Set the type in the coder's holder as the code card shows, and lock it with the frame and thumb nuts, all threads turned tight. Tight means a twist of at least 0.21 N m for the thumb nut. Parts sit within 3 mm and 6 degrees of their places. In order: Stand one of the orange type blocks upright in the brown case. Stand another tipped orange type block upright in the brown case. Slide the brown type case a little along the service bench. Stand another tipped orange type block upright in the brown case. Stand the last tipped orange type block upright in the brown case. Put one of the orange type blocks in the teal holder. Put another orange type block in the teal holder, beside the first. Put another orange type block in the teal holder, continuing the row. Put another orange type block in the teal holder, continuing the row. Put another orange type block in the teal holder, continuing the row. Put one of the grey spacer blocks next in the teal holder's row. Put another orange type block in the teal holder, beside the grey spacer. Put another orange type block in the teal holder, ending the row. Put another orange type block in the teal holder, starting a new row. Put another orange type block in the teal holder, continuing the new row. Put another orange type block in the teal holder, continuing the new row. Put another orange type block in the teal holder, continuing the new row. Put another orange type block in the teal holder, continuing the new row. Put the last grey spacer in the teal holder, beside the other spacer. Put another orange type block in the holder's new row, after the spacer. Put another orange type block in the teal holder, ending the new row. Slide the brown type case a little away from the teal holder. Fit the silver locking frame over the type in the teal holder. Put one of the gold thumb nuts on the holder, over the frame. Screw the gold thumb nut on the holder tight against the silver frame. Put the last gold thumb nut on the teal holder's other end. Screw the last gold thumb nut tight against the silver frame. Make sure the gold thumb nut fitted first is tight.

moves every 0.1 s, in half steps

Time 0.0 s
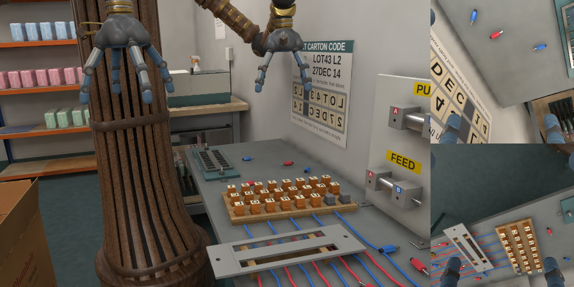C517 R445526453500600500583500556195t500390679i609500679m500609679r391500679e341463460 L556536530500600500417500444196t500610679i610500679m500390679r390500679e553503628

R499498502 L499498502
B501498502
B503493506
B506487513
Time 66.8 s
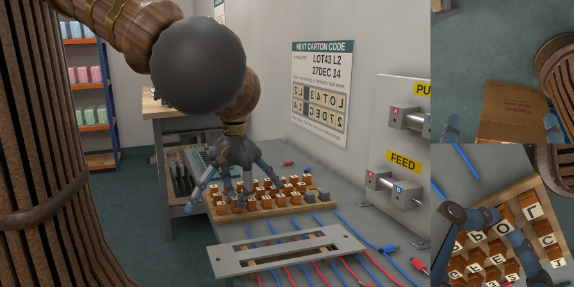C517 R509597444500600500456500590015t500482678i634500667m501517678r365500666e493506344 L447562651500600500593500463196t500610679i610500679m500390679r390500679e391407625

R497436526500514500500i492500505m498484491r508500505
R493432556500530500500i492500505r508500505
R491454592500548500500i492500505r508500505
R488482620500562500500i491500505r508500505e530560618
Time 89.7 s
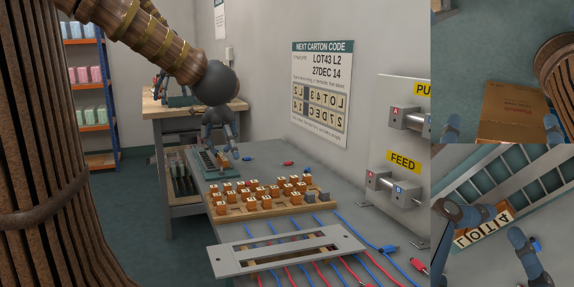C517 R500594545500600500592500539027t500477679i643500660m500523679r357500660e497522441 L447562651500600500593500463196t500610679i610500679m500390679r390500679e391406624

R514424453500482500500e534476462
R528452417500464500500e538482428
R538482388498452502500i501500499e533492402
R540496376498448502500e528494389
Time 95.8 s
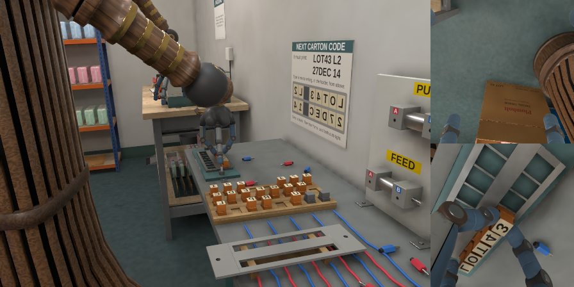C517 R498600553500600500600500503015t500482678i616500677m500517678r385500677e491524448 L447562651500600500593500463196t500610679i610500679m500390679r390500679e391406624

R498508498
R498508498
hold
hold
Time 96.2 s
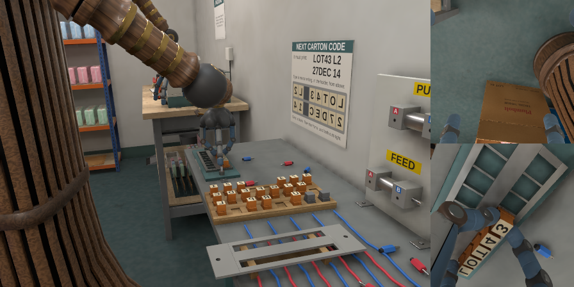C517 R498601552500600500600500503015t500483678i616500677m500517678r385500677e491524448 L446562651500600500593500463196t500610679i610500679m500390679r390500679e391406624

R498498498
hold
hold
hold
hold
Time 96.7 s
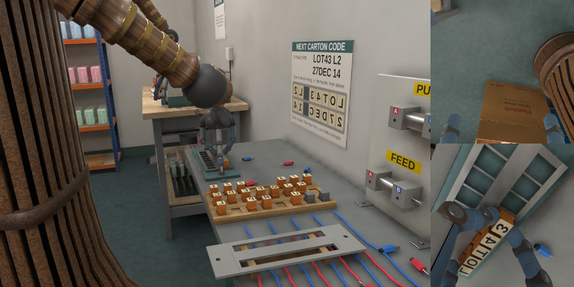C517 R498601552500600500600500503015t500483678i616500677m500517678r385500677e491524448 L447562651500600500593500463196t500610679i610500679m500390679r390500679e391406624

R498498498
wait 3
Rt500507497m502490495
Rt500501499m500498499
Rt500499500m500501500
Rt500499500m500501500
Rt500498500m500502500
Rt500498499m500502499
Rt500498499i502500499m500503499r498500499
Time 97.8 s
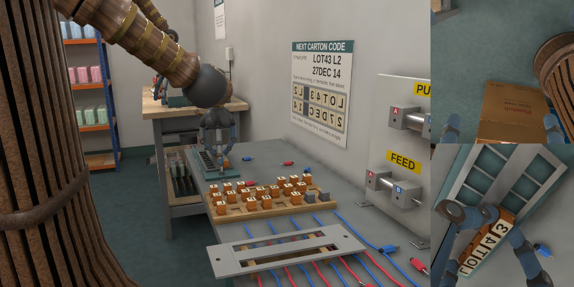C517 R498601552500600500600500503021t500480678i616500677m500520678r385500677e491524448 L447562651500600500593500463196t500610679i610500679m500390679r390500679e391406624

Rt500498500i510500495m500502500r490500495
R498490498i517500491m500502501r480500489
R498474498t500499501i517500490r482500490
R502452492500498500500t500499501i516500489r486500491
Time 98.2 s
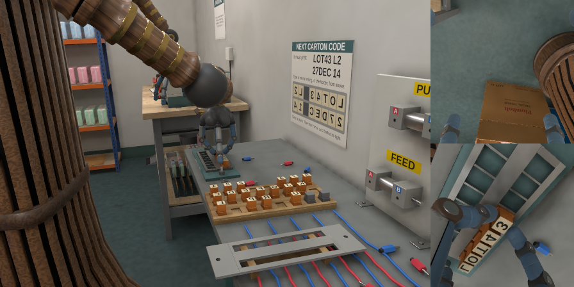C517 R498599553500600500600500503025t500478678i631500669m500523679r368500668e492524448 L447562651500600500593500463196t500610679i610500679m500390679r390500679e391406624

R511428479500492500500i513500490r489500492
R526426455500480500500i510500492r490500492e536478466
R546454420500464500500i506500495e543484434
R561484395498454502500r496500497e538494412
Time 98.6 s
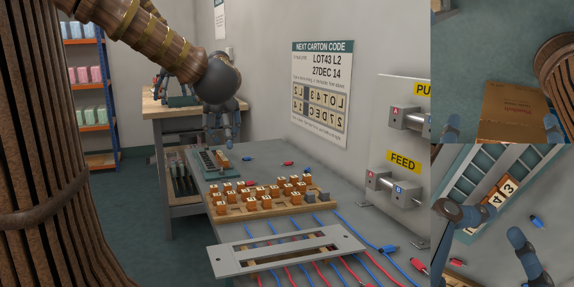C517 R504586543501600501598499519026t500477679i644500659m500523679r356500659e499521438 L446562651500600500593500463196t500610679i610500679m500390679r390500679e391406624

R568498385498452502500e533496406
R568500387498450502500i501500499e529492403
R568500387498450500500e527486405
R566500387498450500500e523482407
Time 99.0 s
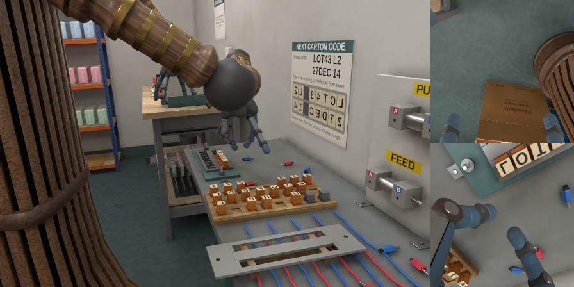C517 R520586519501600501584499554026t500477679i646500658m500523679r354500658e505520414 L447562651500600500593500463196t500610679i610500679m500390679r390500679e391407624

R568500387498450502500e519478409
R568500385496452502500e517474411
R568498385498452500500e512470413
R568498387498452500500e508468414
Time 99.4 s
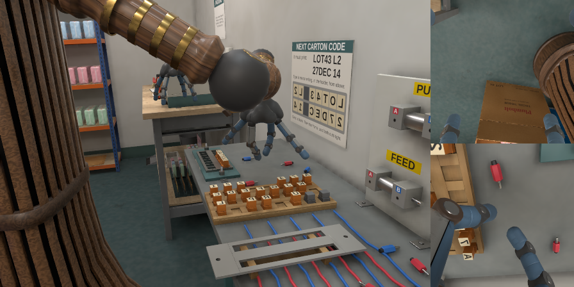C517 R535586494500600501558499581026t500477679i646500658m500523679r354500658e508515392 L447562651500600500593500463196t500610679i610500679m500390679r390500679e390407624

R568498387498452500500e506466420
R566500389498450502500e502466424
R566498389498450500500e500464428
R563502393500454500500e497466436
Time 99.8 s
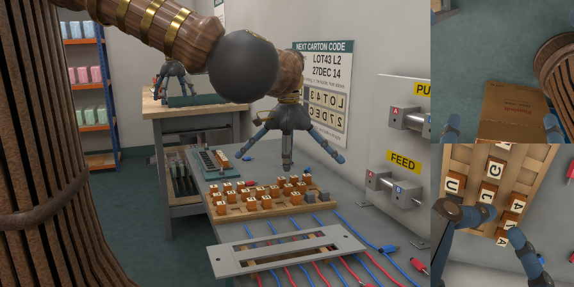C517 R550586469500600500523500597026t500477679i646500658m500523679r354500658e508508374 L447562651500600500593500463196t500610679i610500679m500390679r390500679e390407624

R557516403500458500500e495476448
R546530422500468500500e494488468
R522540457498482500500
R507534486
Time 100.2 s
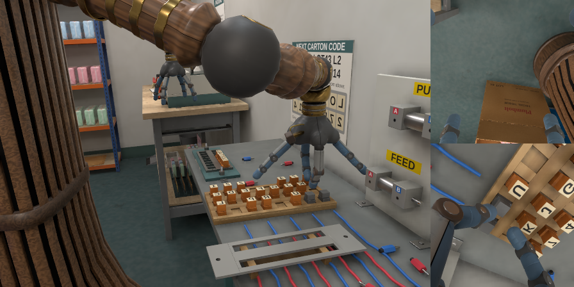C517 R560592453499600500499500600026t500477679i646500658m500523679r354500658e506505365 L447562651500600500593500463196t500610679i610500679m500390679r390500679e390407625

R498518498
hold
hold
hold
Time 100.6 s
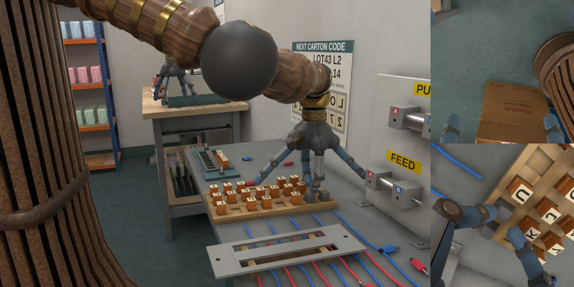C517 R560594453500600500499500600026t500477679i646500658m500523679r354500658e506506365 L447562651500600500593500463196t500610679i610500679m500390679r390500679e390407625

R498514498502508500500
R496528500502514500500
R496532500500516498500
R498526500500514498500t500503500m500498500
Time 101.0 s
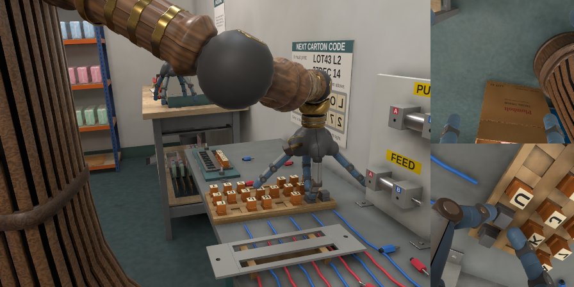C517 R560599453500600500507500600026t500477679i646500658m500523679r354500658e504510366 L447562651500600500593500463196t500610679i610500679m500390679r390500679e390407625

R496516500500510500500t500505500m500495500
Rt500505500
Rm501500501
Rt500504498i498500501m501495497r501500501
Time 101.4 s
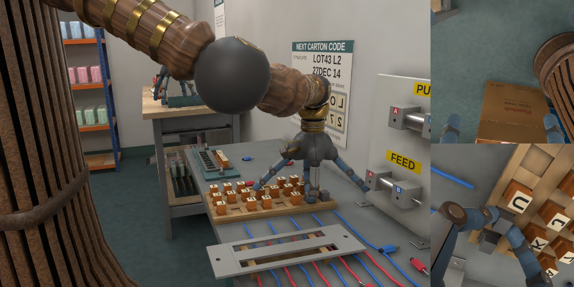C517 R560601453500600500512500599019t500481679i646500658m500519679r354500658e503511367 L447562651500600500593500463196t500610679i610500679m500390679r390500679e390407625

R498500498t500508495i493500506m500488493r504500504
R498496498t500511493i492500506m500483490r509500507
R498478498i492500506r509500507
R498454500t500509495i492500506m501485492r508500506
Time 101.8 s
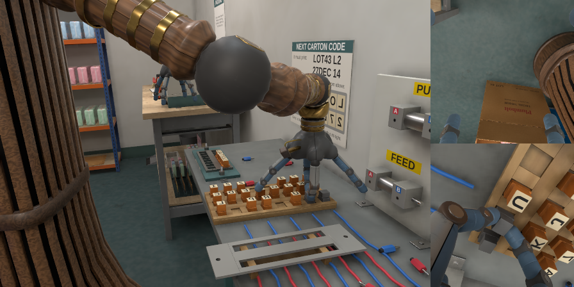C517 R559600453500600500512500599015t500483678i638500663m499518678r362500664e504511367 L447562651500600500593500463196t500610679i610500679m500390679r390500679e390407625

R489434513500506498500t500508496i492500505m502487493r508500506e516474497
R478426533500514500500t500506497i492500505m502489494r508500505e520474509
R459446564500526502500t500505497i492500505m502490495r508500505e518496537
R441474593500536500500t500507496i492500504m501489494r508500505e513518563
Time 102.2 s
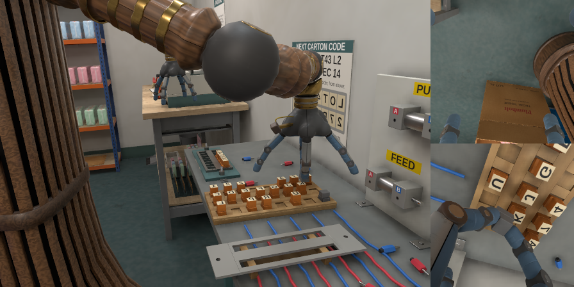C517 R555586461501600500523499597016t500482678i629500670m499518678r372500671e507507368 L446562651500600500593500463196t500610679i610500679m500390679r390500679e390407624

R432494609500540500500t500509496i493500504m501487493r508500505e510528579
R432498611500542500500t500510495i494500504m501485492e508528586
R430498611500542500500t500511495i496500503m501484491r503500501e503530590
R430498609502542500500t500510494i494500503e501528594
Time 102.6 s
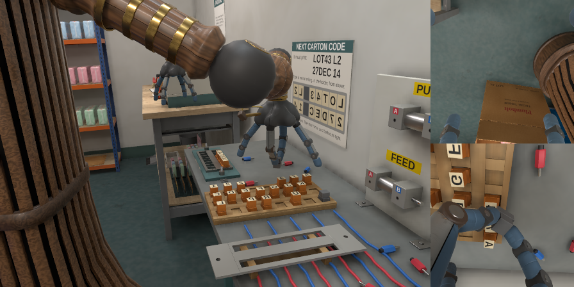C517 R540585486501600500552500585015t500483678i621500674m499518678r379500675e508513386 L447562651500600500593500463196t500610679i610500679m500390679r390500679e390407624

R430498609502542500500i494500503r501500500e497524596
R431498607500542500500t500510494r503500501e493522600
R432498609500542500500m502483491r504500502e491518604
R430498609502542498500e487514603
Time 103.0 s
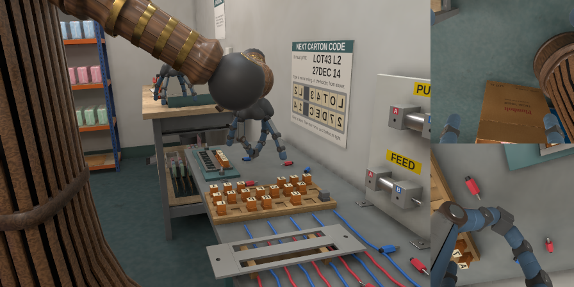C517 R526585510500600499577501563015t500483678i616500677m499517678r382500676e507518408 L447562651500600500593500463196t500610679i610500679m500390679r390500679e391407624

R432496609502542498500e481510605
R432496609502542498500e477506607
R431498607502542498500e473502607
R431496607502542498500e468496609
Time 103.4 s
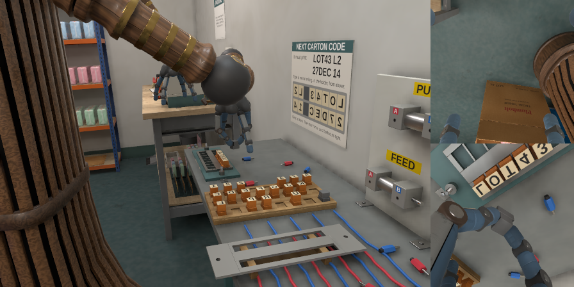C517 R511585535500600499594500535015t500482678i615500677m499517678r384500677e502519432 L447562651500600500593500463196t500610679i610500679m500390679r390500679e391407624

R432496609502542500500e463492608
R437502603504540498500e459490602
R452528574504530498500e462498574
R472552541502516498500
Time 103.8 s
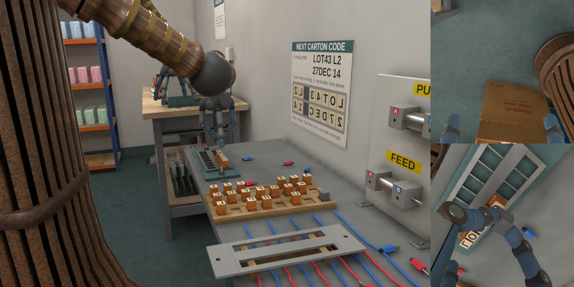C517 R498588557500600498600500506015t500482678i615500677m499517678r384500677e494518453 L447562652500600500593500463196t500610679i610500679m500390679r390500679e391406624

R489556515504506498500
R498544502
R502526496
R500510496502500500500t500508496m503486492r501500500
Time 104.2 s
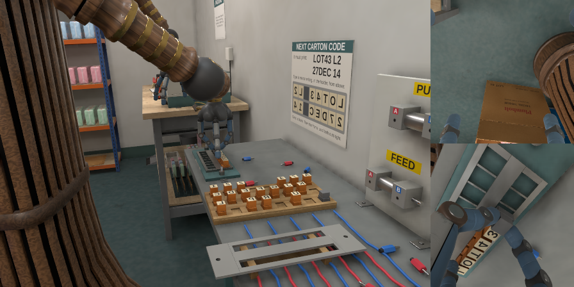C517 R496598559501600499600499503015t500482678i615500677m499517678r384500677e490521455 L447562651500600500593500463196t500610679i610500679m500390679r390500679e391406624

Rt499507497m503488493
Rt500504498m503493496
Ri501500499r499500499
Ri502500499r498500499
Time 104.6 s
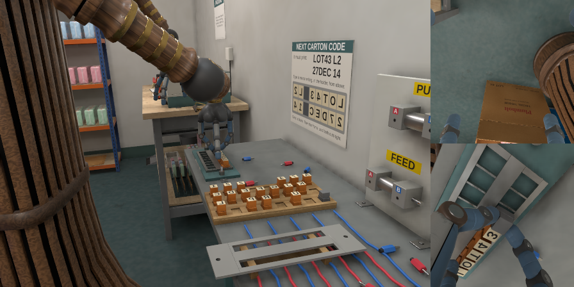C517 R496598559500600500600500503017t500481679i615500677m500517678r385500677e490521455 L446562651500600500593500463196t500610679i610500679m500390679r390500679e391406624

Rm501493496r497500499
R500502498
R500506498500502500500
R500510498
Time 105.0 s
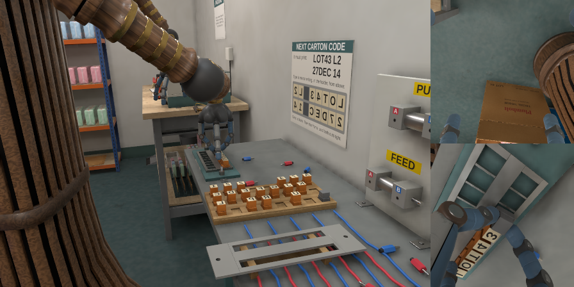C517 R497599559500600500600500503017t500481679i617500676m500518678r382500676e490521455 L447562651500600500593500463196t500610679i610500679m500390679r390500679e391406624

R500510498
R500508496i501500499m500493497
R498508496
R498510498
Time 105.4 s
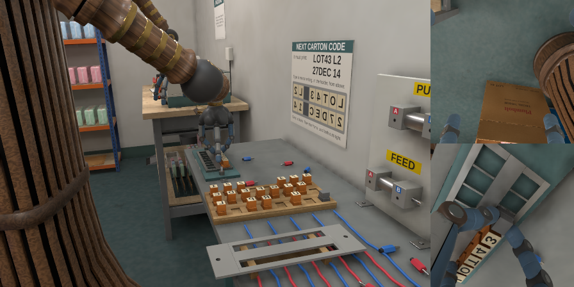C517 R497601559500600500600500502017t500481679i618500676m500518678r382500676e489522455 L447562651500600500593500463196t500610679i610500679m500390679r390500679e391406624

R498510498
hold
Ri500500501m501491495
R498504498t500507497i499500501m501490494r501500500
Rt500508496i498500501m501488493r502500501
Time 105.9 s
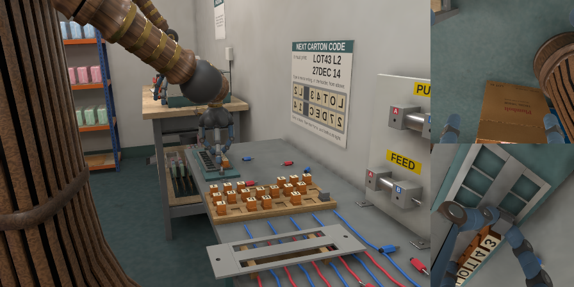C517 R497602559500600500600500502016t500482678i618500676m499517677r383500676e488522455 L447562651500600500593500463196t500610679i610500679m500390679r390500679e391406624

R498498498t500509495m501486492
Ri498500501
Rr501500500
hold
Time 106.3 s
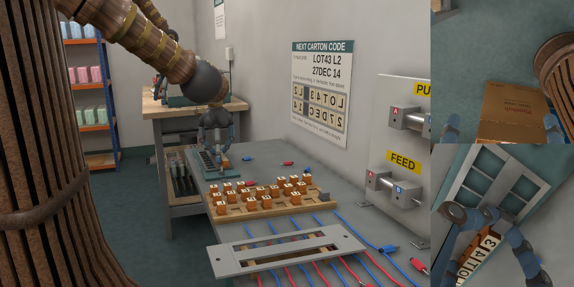C517 R497602559500600500600500502016t500482678i616500677m499517677r384500677e488522455 L447562651500600500593500463196t500610679i610500679m500390679r390500679e391406624

hold
Rt500504498m501493497
Rt500499500m500499500
Rm500501500
Rt500499500m500502500
Rt500498500m500502500
Rm500502500
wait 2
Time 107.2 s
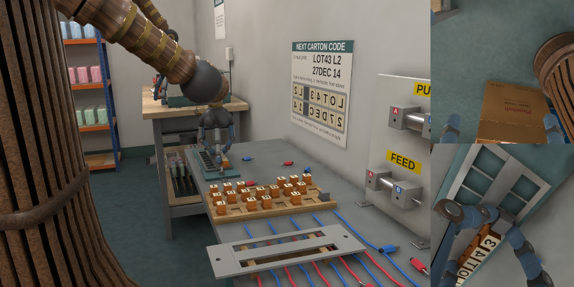C517 R497602559500600500600500502022t500479679i616500677m499520678r384500677e488522455 L447562651500600500593500463196t500610679i610500679m500390679r390500679e391406624

R498488498
R498470498
R499446490500498500500t500499500i514500493m500501500r487500494
R499420476500492500500i517500491m501502500r479500489
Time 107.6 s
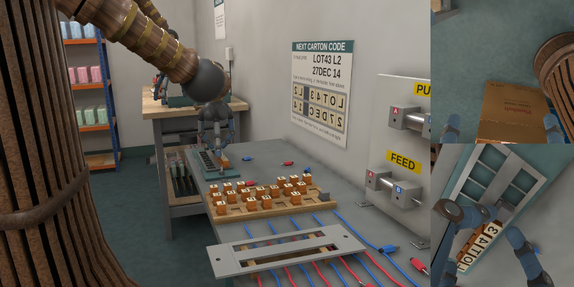C517 R497594558500600500600500504023t500478679i623500674m499521678r377500674e490522454 L447562651500600500593500463196t500610679i610500679m500390679r390500679e391406624

R499426444500482500500t500499500i520500487m501502501r483500490e534492454
R499458404500468500500t500499500i515500489r487500490e536510416
R498486376498458500500i513500490r491500492e527524393
R499496368498454502500r490500492e520524387
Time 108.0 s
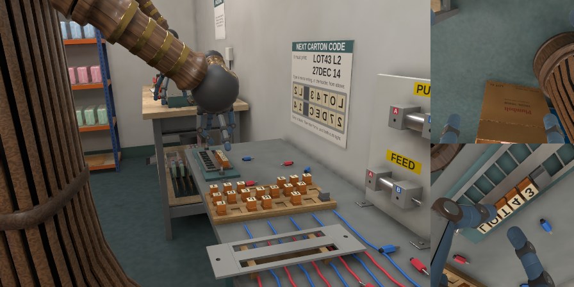C517 R497585536502600501596498529026t500477679i642500660m500523679r359500662e497524435 L447562651500600500593500463196t500610679i610500679m500390679r390500679e391406624

R499500368496454502500i505500496e516518387
R499502368496454502500e512512386
R499500370496454502500e508504384
R499500368496454502500e506494382
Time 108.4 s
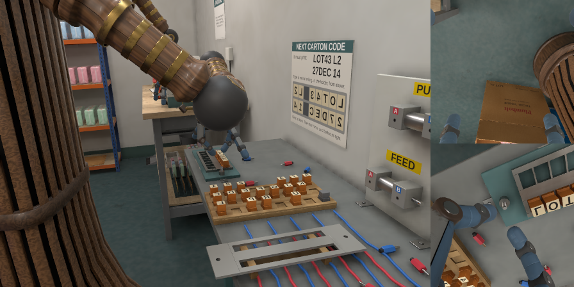C517 R497585508502600502579498561026t500477679i645500658m500523679r354500658e499528407 L447562651500600500593500463196t500610679i610500679m500390679r390500679e391407624

R499500368496454502500e504486380
R501500368496454502500e500478380
R501500368496454502500e498468380
R499500368496454502500e494458378
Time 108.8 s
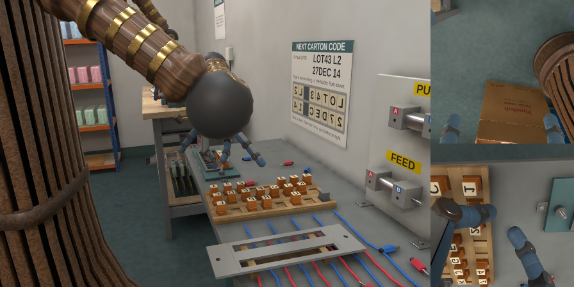C517 R498586479502600502553498584026t500477679i645500658m500523679r354500658e499524378 L447562651500600500593500463196t500610679i610500679m500390679r390500679e391407624

R499500368496454502500e488450377
R499500368496454502500e482442377
R500506372498456502500e478438385
R500516382498460502500e473440397
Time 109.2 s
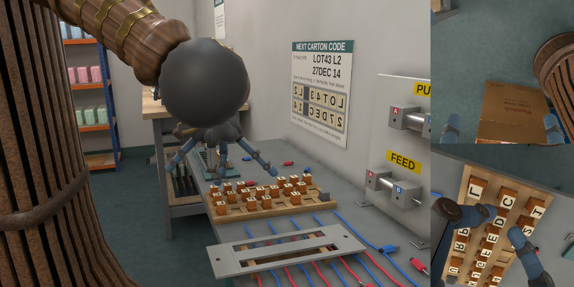C517 R498587452502600501522498598026t500477679i645500658m500523679r354500658e494511350 L446562651500600500593500463196t500610679i610500679m500390679r390500679e390407625

R499526410498470502500
R498536452498486502500
R497532484498496502500
hold
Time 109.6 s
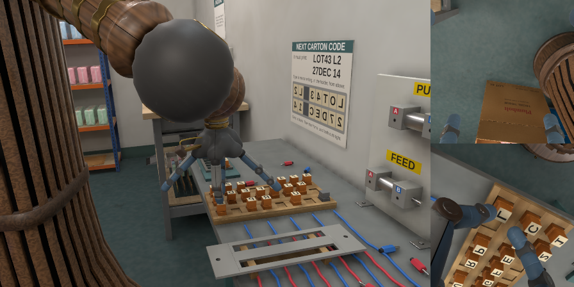C517 R498593442500600501511499599026t500477679i645500658m500523679r354500658e489507339 L447562651500600500593500463196t500610679i610500679m500390679r390500679e390407625

hold
R498498498500500500500
hold
R498508496
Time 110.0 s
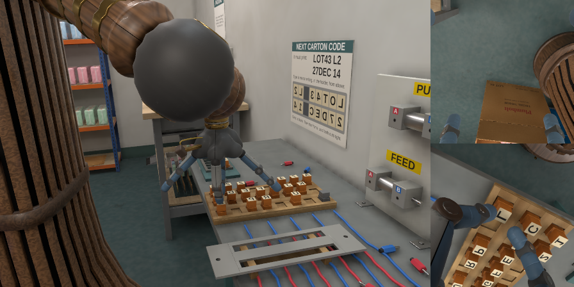C517 R498593442500600500511500599026t500477679i645500658m500523679r354500658e489507340 L447562651500600500593500463196t500610679i610500679m500390679r390500679e391407625

R500522498
R500530500
R498532500
R498524498500500500500t500505500m500495500
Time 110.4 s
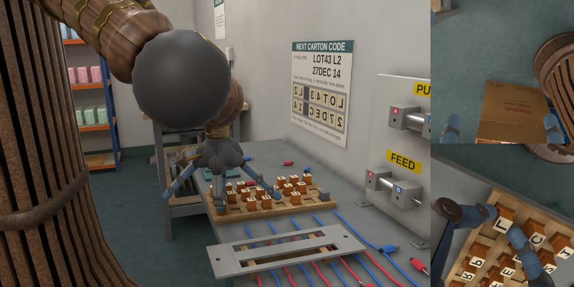C517 R498600443500600500511500599026t500477679i645500658m500523679r354500658e488509341 L447562651500600500593500463196t500610679i610500679m500390679r390500679e391407625

hold
Rt500505500m500495500
hold
Rt500504498i499500501m500493496r501500501
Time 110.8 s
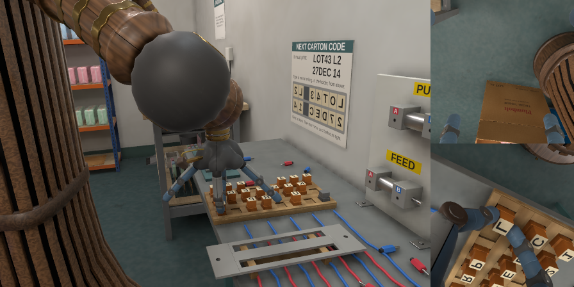C517 R498601443500600500511500599019t500481679i645500658m500519680r354500658e488510341 L447562651500600500593500463196t500610679i610500679m500390679r390500679e391407625

R498500498t500508495i493500506m500486492r506500505
Rt500511493m500481489r507500506
Ri492500506m500483490r508500506
R498488498t500511494i492500506r508500506
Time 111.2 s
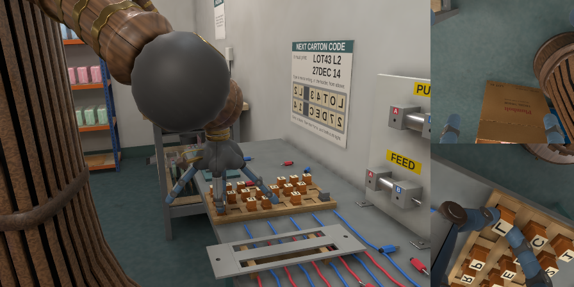C517 R498600442500600500511500599015t500482678i637500665m499517678r363500665e488510341 L447562651500600500593500463196t500610679i610500679m500390679r390500679e391407625

R498468498i492500506r508500506
R499446510500504500500i492500505m501484491r508500505
R496430530500510500500i492500505m502484491r508500505
R497440560500520500500i492500505r508500505
